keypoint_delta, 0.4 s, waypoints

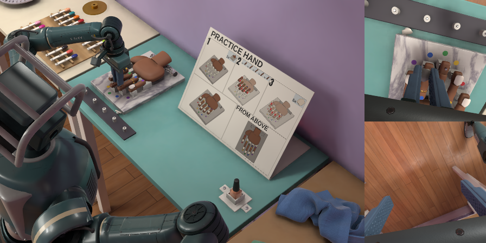R -110 1095 305, 0 100 0, -41 0 91, 110. L -250 1170 1345, -1 100 0, -63 -1 77, 13. Base. Camera 2045, -2 72 70, 100 3 0

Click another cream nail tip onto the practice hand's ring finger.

R500500500 L500506512506500495498500504 B500500500
